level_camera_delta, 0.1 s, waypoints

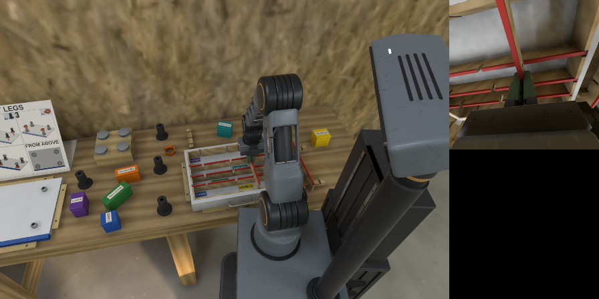R 97 887 789, 1 100 -1, 98 0 19, 4. Base. Camera 957, -1 73 69, 100 1 0

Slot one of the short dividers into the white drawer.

R500522500499500500496 B500500500
